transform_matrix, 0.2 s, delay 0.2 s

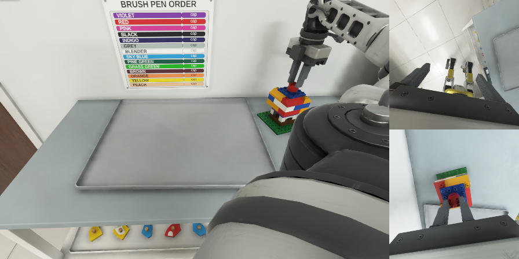R 170 -721 164, 0 0 -100, -83 56 0, 25. L 375 153 386, 0 0 -100, 0 -100 0, 110. Base. Head -53 41. Camera 91 -68 447, 46 -61 -65, -80 -60 0
right matrix: -0.564 -0.826 0.004 0.170 -0.826 0.564 0.000 -0.721 -0.002 -0.003 -1.000 0.164; gripper: 0.025
left matrix: 1.000 0.001 0.001 0.375 0.001 -1.000 0.000 0.153 0.001 0.000 -1.000 0.386; gripper: 0.110
base: 0.000 0.000 0.000
head: -0.928 0.709

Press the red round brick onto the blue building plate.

right matrix: -0.558 -0.830 0.005 0.170 -0.830 0.558 0.000 -0.721 -0.003 -0.004 -1.000 0.148; gripper: 0.023
left matrix: 1.000 0.001 0.001 0.375 0.001 -1.000 -0.001 0.153 0.001 0.001 -1.000 0.386
head: -0.927 0.708
